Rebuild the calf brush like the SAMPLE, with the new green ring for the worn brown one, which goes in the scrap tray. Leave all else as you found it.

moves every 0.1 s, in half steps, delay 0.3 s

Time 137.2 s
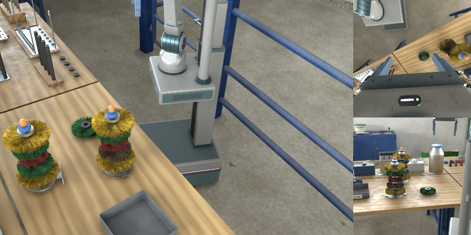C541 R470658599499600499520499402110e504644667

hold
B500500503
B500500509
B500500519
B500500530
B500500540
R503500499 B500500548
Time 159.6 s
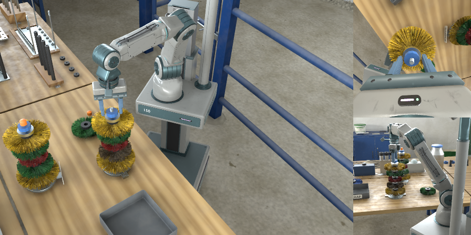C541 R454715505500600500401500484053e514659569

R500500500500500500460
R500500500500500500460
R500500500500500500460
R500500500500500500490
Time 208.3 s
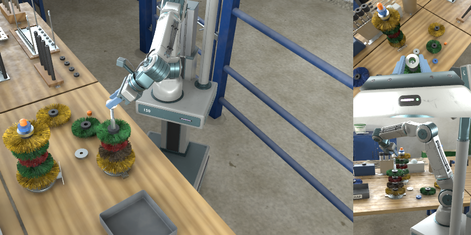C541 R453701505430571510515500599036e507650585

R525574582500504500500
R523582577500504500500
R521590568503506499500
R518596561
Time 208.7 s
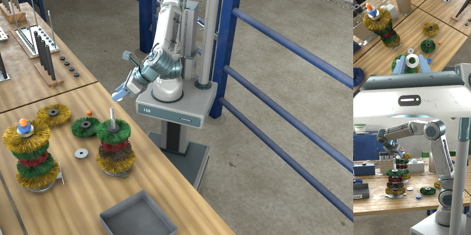C541 R457705518430571512517501599036e507646595

R517602550500504500500
R513606542498506499500
R510608533
R508610528501504498500
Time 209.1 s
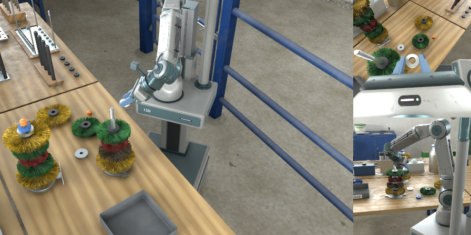C541 R461725532431571514520500598036e506644602

R508612526501504498500
R509612524500504500500
R508610522500504500500e529534419
R506608519
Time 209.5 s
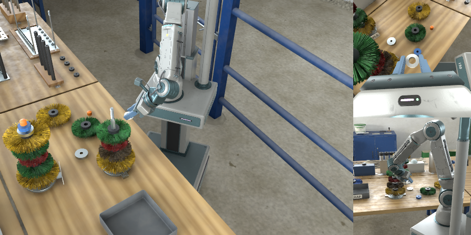C541 R463748539431571516523500597036e508646595

R504596514500502500500
R501580509
R501558504
R501536503499500497500
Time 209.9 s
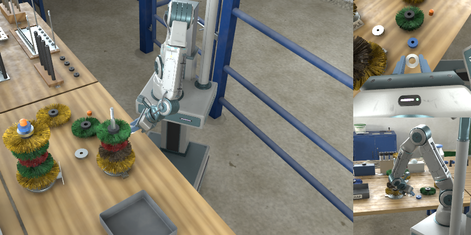C541 R465771543431570518525500597036e513653578

R500516500
hold
R500500500
hold
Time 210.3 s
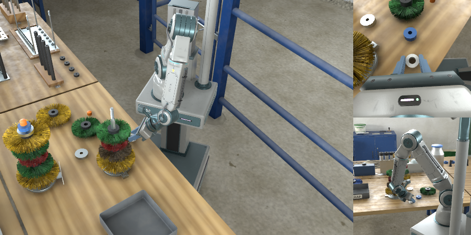C541 R465782544432571518526500597036e517660567

R500500500
R500502500
R500506500
R500508500
R500500500
hold
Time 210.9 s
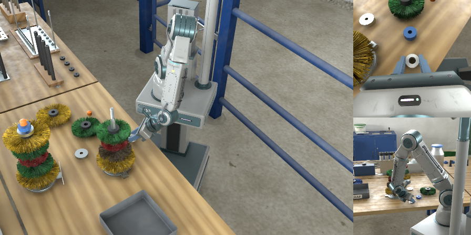C541 R465783544432571518526500597036e517661566

hold
hold
hold
hold
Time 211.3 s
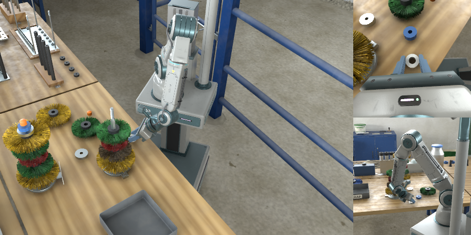C541 R465783544432571518526500597036e517661566

R500500500500500500523
hold
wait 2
R500488500
R501460498
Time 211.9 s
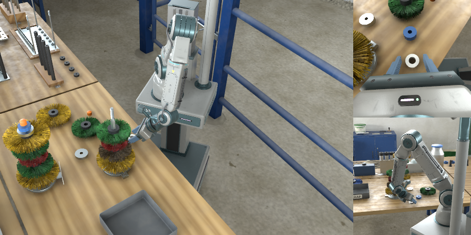C541 R465783544432571518526500597059e517661566

R506432494
R519414481
R534408467500498500500
R544408456502496501500
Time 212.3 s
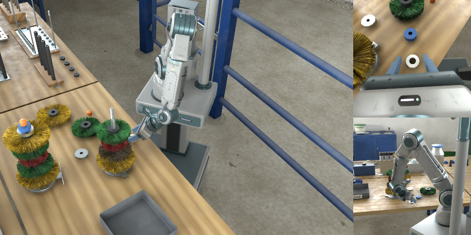C541 R465779543432571518526500597059e516658569

R546412452502496501500
R545414448500496500500
R538412443499496502500
R527412439499496502500
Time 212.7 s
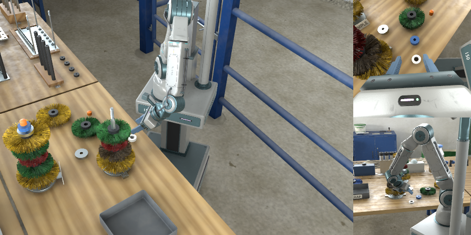C541 R471760538432571517524500597059e513651583

R512412434500496500500
R494414430500496500500
R478418427500496500500
R466426425500496500500
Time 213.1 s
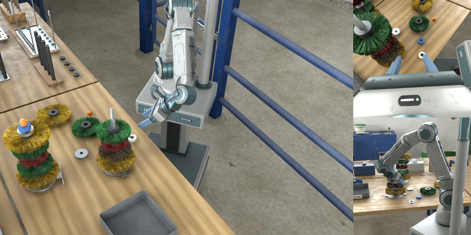C541 R479742526431571515522500598059e513649588

R451436431500496500500
R434452444499496502500
R420478463499494502500
R411512487
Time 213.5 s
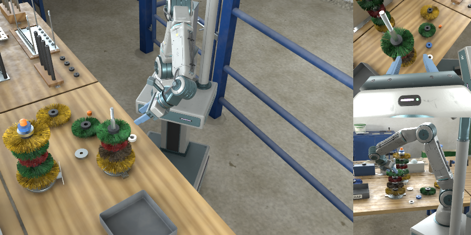C541 R476724511431571513519500598059e512650585

R418538504500496500500
R444556509
R475560506
R493550502
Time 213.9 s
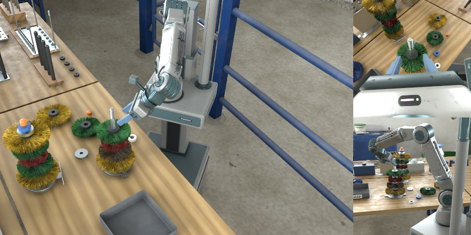C541 R460719503430571511516500599059e508652580

R500532500
R500514500
R502504501
hold
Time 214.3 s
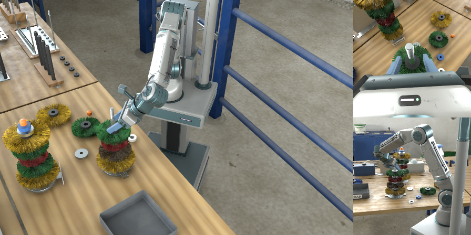C541 R452731505430571511515500599059e507653577

R500500500
R500500500500500500460
R500500500500500500460
R500500500500500500460
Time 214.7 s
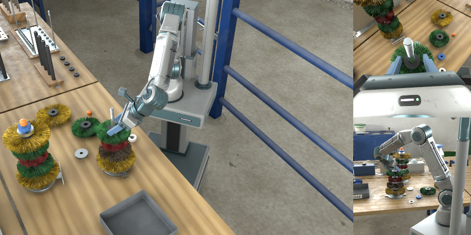C541 R452733505430571511515500599059e507653577

R500500500500500500490
R500492500500500500490
R500472500500500500490
R500444500
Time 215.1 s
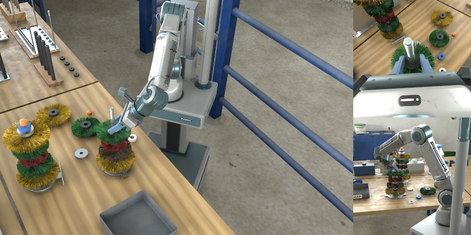C541 R452733505430571511515500599042e507654577

R500416500
R500398500
R498388499
R498388499
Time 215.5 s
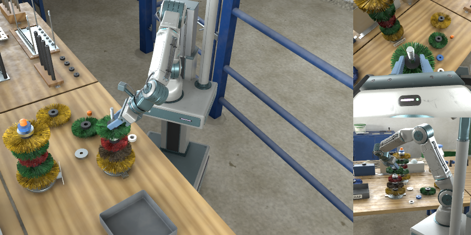C541 R452725505430571511515500599042e506652579

R496390499
R486404504
R459436514
R433474524
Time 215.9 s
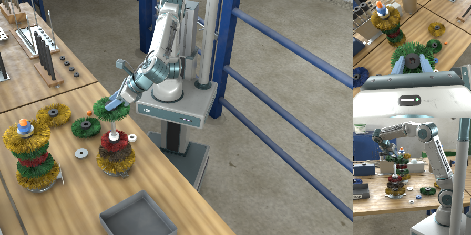C541 R452701505431571511515500599042e506650584

R414506530500498500500
R404528533
R401540536
R406550536
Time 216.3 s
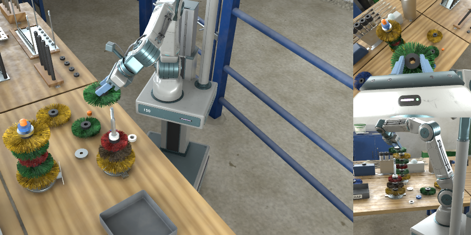C541 R442691508430571511515500599042e503649587

R413558534e488502498
R420568530
R428576526500498500500
R433584524
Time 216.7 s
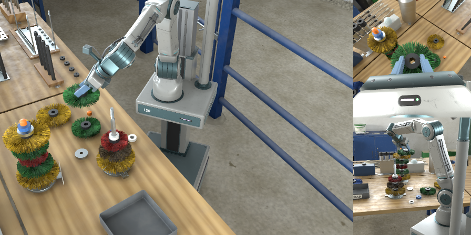C541 R422700516430571510514500599042e499648589

R442590523
R447594520
R449596521499498502500
R449598521
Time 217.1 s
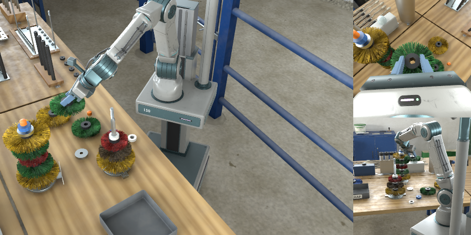C541 R407716521430571510514499599042e495650586

R449596519
R449596519
R449596521
R451596520498498499500
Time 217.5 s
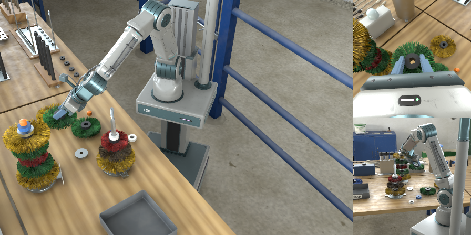C541 R396737525430570509513500599042e491654578

R454598518
R461594514
R478584509
R492566504
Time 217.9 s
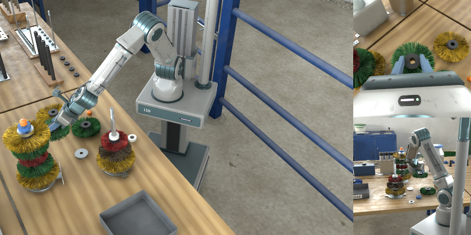C541 R385758529430571508512500599042e484662567

R499546502
R499528502
R499512502
hold
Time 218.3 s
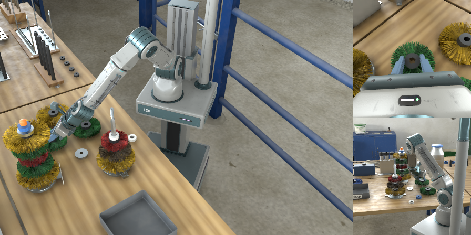C541 R381774531430571508512500599042e479672556

R502504501501500498500
hold
hold
R500500500500500500500
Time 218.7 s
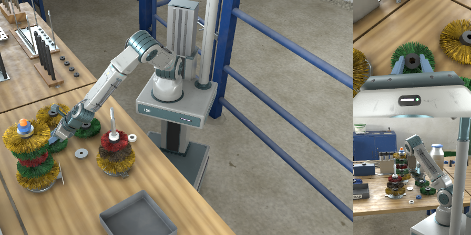C541 R381776531429570508511500599042e480675554

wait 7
R500500500500500500517
hold
hold
hold
R500496500
